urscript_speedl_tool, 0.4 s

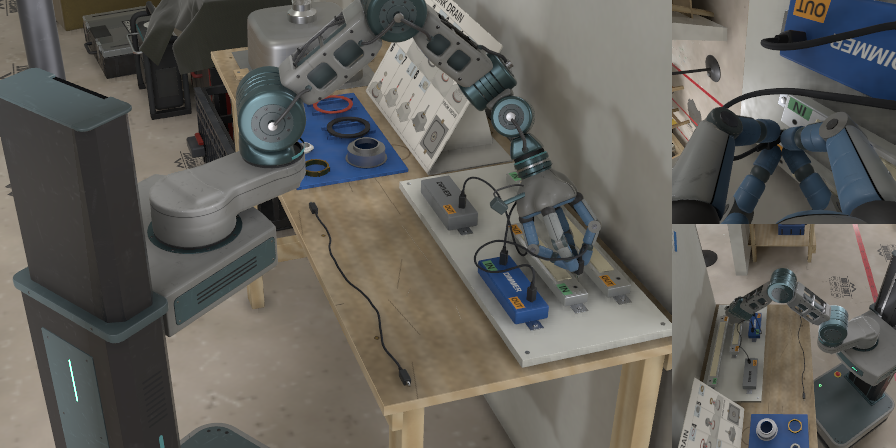R 372 1013 1477, 36 79 -50, 28 41 86, 10, tips 0 -19 154, 9 0 151, 0 10 151, -17 0 154. Base. Camera 1092, -1 53 85, 100 2 0

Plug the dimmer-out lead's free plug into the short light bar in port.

speedl(in_tool([0.023, 0.015, 0.037, -0.02, 0.03, 0.00]), a=5)
rq_move(255)
set_thumb([0.000, 0.000, 0.000])
set_index([0.000, 0.000, 0.000])
set_middle([0.000, 0.000, 0.000])
set_ring([0.001, -0.002, -0.001])
set_base([0.000, 0.000, 0.000])
